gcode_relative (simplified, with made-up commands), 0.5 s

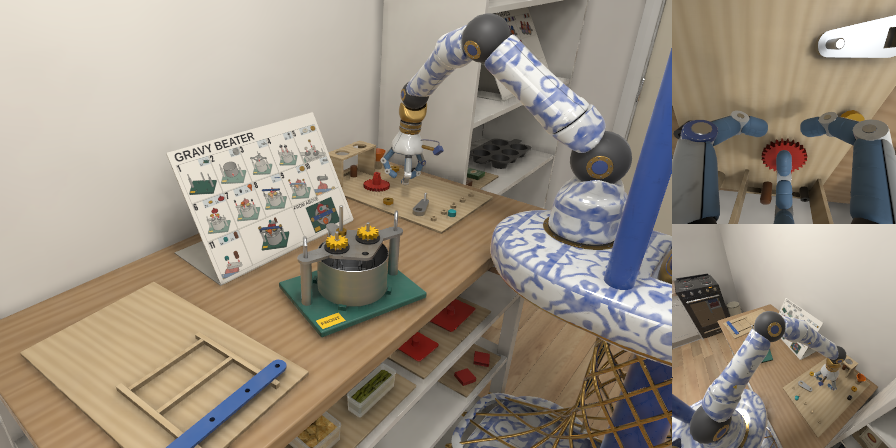R 578 -62 928, 7 2 -100, 30 95 4, 40, tips 0 -28 132, 24 14 133, -24 14 133. Base. Camera -200 1094 1526, 59 -65 -47, -74 -67 0

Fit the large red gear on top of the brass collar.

G91 G1 X56.5 Y12.4 Z23.1 A0.1 B3.2 C-40.9 S39.3
